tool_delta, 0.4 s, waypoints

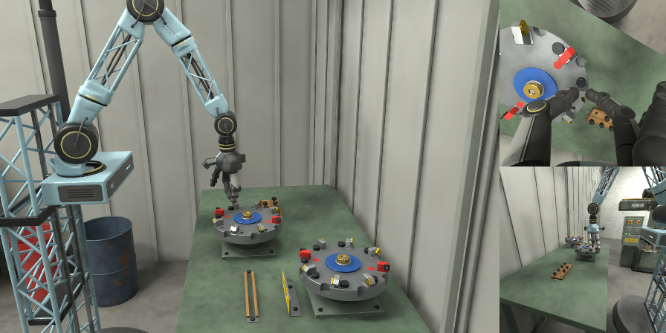R -85 582 1460, 3 100 0, -41 1 91, 10, tips 0 -19 176, 30 125 157, 0 15 178, -30 124 158. Base. Camera 1595, -1 31 95, 100 3 0

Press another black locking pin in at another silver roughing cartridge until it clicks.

R432549470500501526499t500501500i500500500m500500500r500502499 B500500500
